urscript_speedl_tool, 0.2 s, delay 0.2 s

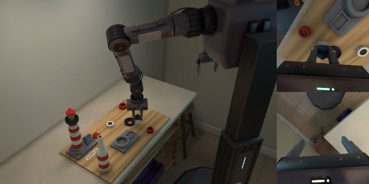R 401 807 1407, 0 100 0, -96 0 -30, 110. L -23 943 1131, 1 100 0, -100 1 -2, 29. Base. Camera 1021, -1 56 83, 100 2 0

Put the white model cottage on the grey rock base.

speedl(in_tool([0.000, 0.000, 0.000, 0.00, 0.00, 0.00]), a=5) # right
rq_move(0) # right
speedl(in_tool([0.084, 0.035, -0.010, 0.01, 0.01, 0.70]), a=5) # left
rq_move(199) # left
set_base([0.000, 0.000, 0.00])
